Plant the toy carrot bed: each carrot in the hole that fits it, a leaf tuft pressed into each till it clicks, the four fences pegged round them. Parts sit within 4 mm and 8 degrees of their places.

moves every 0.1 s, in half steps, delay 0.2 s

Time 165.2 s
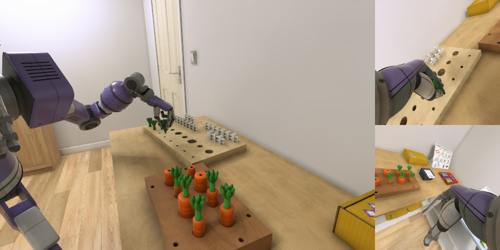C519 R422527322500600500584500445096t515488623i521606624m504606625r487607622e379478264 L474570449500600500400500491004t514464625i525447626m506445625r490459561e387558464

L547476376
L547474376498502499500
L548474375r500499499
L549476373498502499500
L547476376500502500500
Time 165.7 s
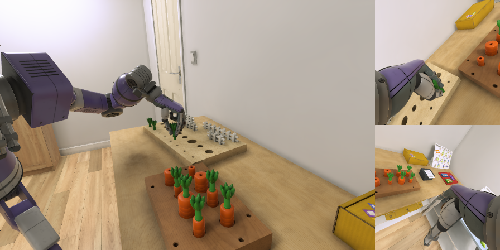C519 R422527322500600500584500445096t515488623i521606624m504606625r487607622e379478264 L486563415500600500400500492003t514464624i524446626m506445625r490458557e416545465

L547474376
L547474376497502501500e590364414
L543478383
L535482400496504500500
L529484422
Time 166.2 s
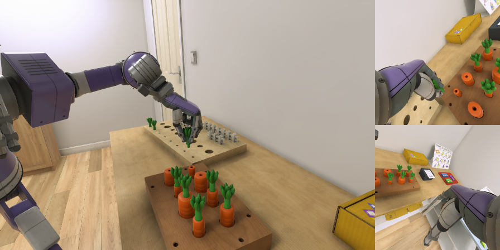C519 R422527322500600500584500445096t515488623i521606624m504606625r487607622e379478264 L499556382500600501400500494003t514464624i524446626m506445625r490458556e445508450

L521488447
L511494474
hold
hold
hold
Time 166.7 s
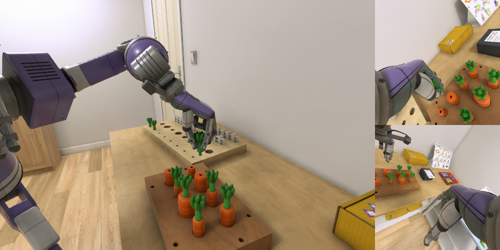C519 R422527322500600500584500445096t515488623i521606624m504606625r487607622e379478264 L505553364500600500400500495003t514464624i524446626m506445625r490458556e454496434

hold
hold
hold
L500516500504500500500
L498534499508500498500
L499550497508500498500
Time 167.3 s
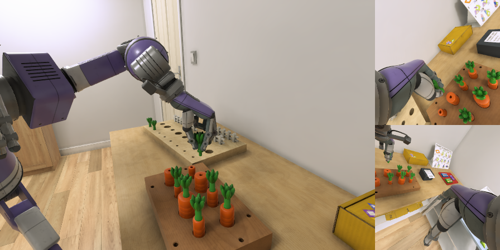C519 R422527322500600500584500445096t515488623i521606624m504606625r487607622e379478264 L506553364500600499400500496003t514464625i524446626m506445625r490458556e454496434

L499556497507500500500
L498550499
L500536500503500499500t501485495i498509496r500499499
L500528500
L500522500
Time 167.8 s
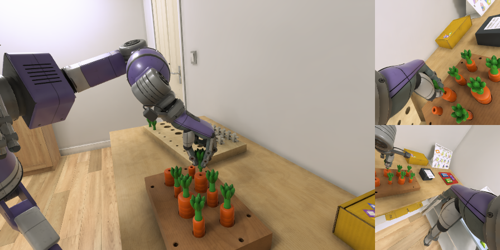C519 R422527322500600500584500445096t515488623i521606624m504606625r487607622e379478264 L505566364500600506400501495003t514464624i524446626m506445625r490458556e457498430

hold
hold
L500500500
hold
L500502500t502483494m500509495
L500508500t503480492i497509496m500511494
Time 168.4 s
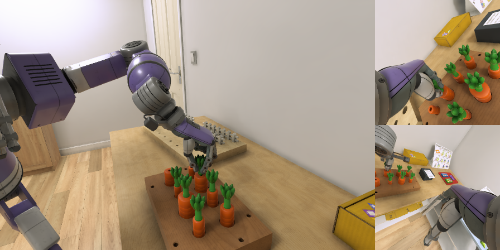C519 R422527322500600500584500445096t515488623i521606624m504606625r487607622e379478264 L505570364501600506400501496002t514463624i525448625m505444625r490457555e458499429

L500516500t503479492i496510496
L500520500t502486495i497507498m500509496
L500528500t502484494
L499536502t502481494i498509497
L498542503t504477492i497510496m500510496
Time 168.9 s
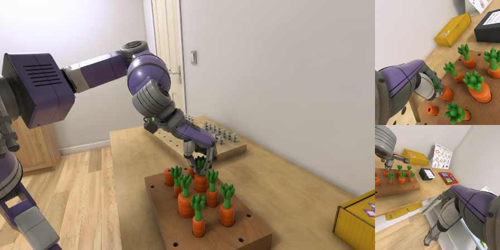C519 R421527322500600500584500445096t515488623i521606624m504606625r487607622e379478264 L505571364502600506400502496002t514463624i524448625m506444625r490457555e458499429

hold
L499534506t504477491
L500522504
L500506504e498510511
L499494502e498504508
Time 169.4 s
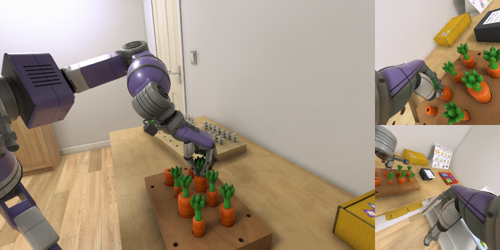C519 R421527322500600500584500445096t515488623i521606624m504606625r487607622e379478264 L506572364502600506400502496002t514464624i523450625m506444624r490457555e458499428

L500482500
L500482500
L500490500
hold
hold
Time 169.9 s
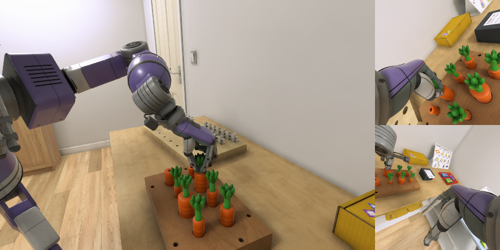C519 R422527322500600500584500445096t515488623i521606624m504606625r487607622e379478264 L505569364501600507400501496002t514463624i524449625m507444625r490457555e458499429

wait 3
L501506498
L501510498
L499512497
L499512497t502484494i498508497m499508496
Lt501494499i499503499m500503499
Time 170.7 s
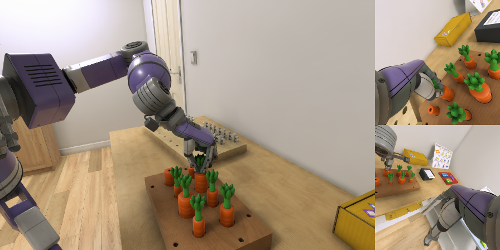C519 R422527322500600500584500445096t515488623i521606624m504606625r487607622e379478264 L506570364501600507400501496002t514463624i524449625m507444625r490457555e458499429

Lt500501500i500499500m500499500
Lt500501500i500498500
Lt500501500i500498500m500498500
Lt500502500i500497500m500497500
Lt501505500i500493500m500494500r500501502
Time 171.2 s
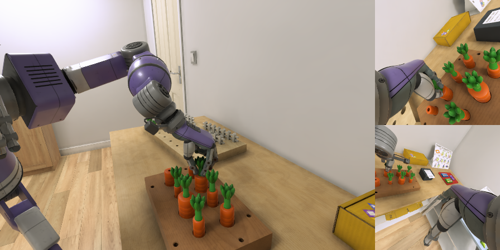C519 R422527322500600500584500445096t515488623i521606624m504606625r487607622e379478264 L505572364501600507400501496005t514465625i524448625m507442625r490457555e458500428

Lt501511499i500483499m500488500r500501505
Lt501514500i499481500m500485500r500501505
Li500485500m500489500r500501505
Lt500506500m500495500r500501505
Li500498500r500501505
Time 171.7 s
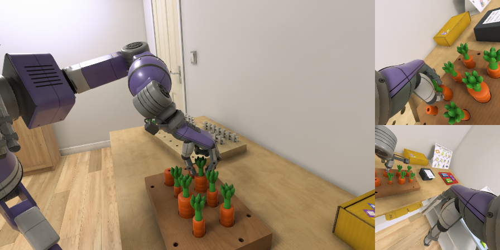C519 R422527322500600500584500445096t515488623i521606624m504606625r487607622e379478264 L505572364501600506400501496029t515475624i524433625m507431625r490458559e458500428

Lr500501504
Lr500501502
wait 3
L500498500
L499494502
L499490502
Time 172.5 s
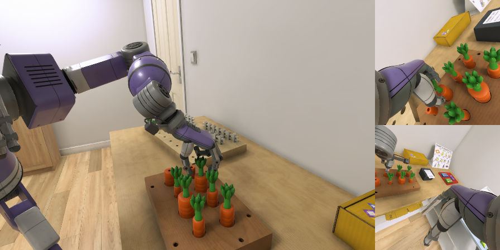C519 R422527322500600500584500445096t515488623i521606624m504606625r487607622e379478264 L505572364501600506400501496040t515481624i524425625m507426625r490460566e458500428

L499488502
L500488500
L500488500
L500484500
L499480502
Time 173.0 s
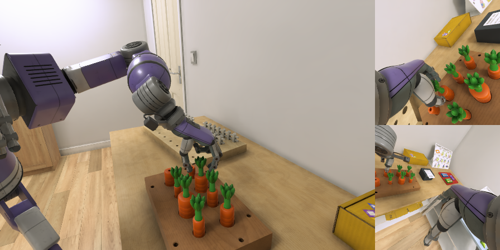C519 R422527322500600500584500445096t515488623i521606624m504606625r487607622e379478264 L505569364501600506400501496040t515481624i524425625m507426625r490460566e458499429

L498468499
L499454502t500498500i500502500m500502500
L497436512t501495500
L490432531498498499500t500498500
L480460572497494501500t500493499i500503499m500503499r500500499
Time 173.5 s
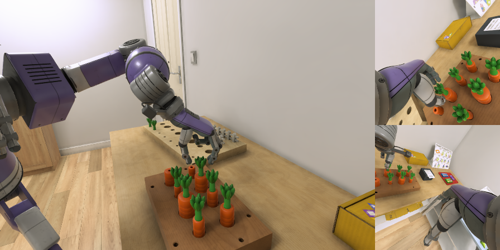C519 R422527322500600500584500445096t515488623i521606624m504606625r487607622e379478264 L505562364501600506400501496040t515481624i524426625m507426625r490460566e456497430

L470496608496492502500t500501500i500501500m500501500r500499500
L465518624495492501500r500500501
L462520624496492500500m500499501r500500501
L462520624497492501500e414648576
L460520628497490501500e404648554
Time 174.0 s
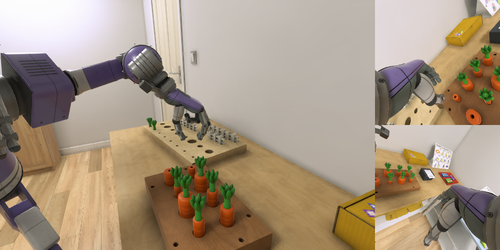C519 R422527322500600500584500445096t515488623i521606624m504606625r487607622e379478264 L499554385500600503400501491034t515477624i524428625m507428625r490459566e444508451

L458520627499490502500
L456520626500490500500
L454520626502490501500
L453518624503492502500
L452518625502492501500e403554497
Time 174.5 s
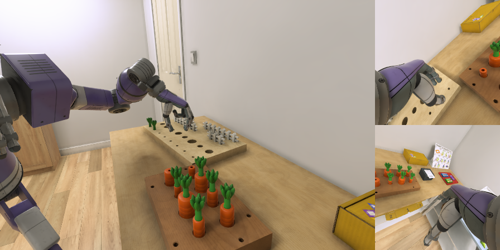C519 R422527322500600500584500445096t515488623i521606624m504606625r487607622e378478263 L488559418501600499401501483036t515479624i524428625m507428626r490460567e419545464

L450518624502490501500
L448518620502490501500
L447518622502490501500
L447518618502492501500
L445518617502492501500
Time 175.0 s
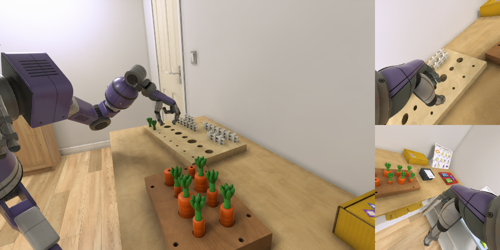C519 R422527322500600500584500445096t515488623i521606624m504606625r487607622e379478263 L477563447500600499403500476036t515479624i524428625m507428626r490460567e394560463

L442518619502490501500
L443516613503490499500
L447516603503492499500
L455514585502494501500
L468510565500496500500
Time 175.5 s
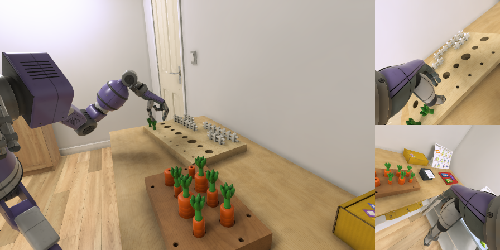C519 R422527322500600500584500445096t515488623i521606624m504606625r487607622e379478264 L460569481500600500405500467036t515479624i524428625m507428626r490460567e379564460

L477506545500496500500
L489502522
L496502507
hold
hold
